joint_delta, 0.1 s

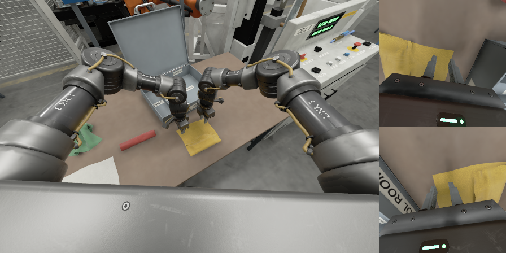R joints 86 0 -121 67 -59 8 38, 570 -65 859, 0 1 -100, -84 -54 -1, 30. L joints 86 5 -117 88 -62 -4 115, 493 65 859, 0 0 -100, 84 54 0, 30. Torso joints 811. Base. Head 2 58. Camera 119 2 1493, 53 2 -85, 4 -100 0

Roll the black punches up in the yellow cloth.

R490498496489506498494500 L491496496486506498491500 B500500500 E501500
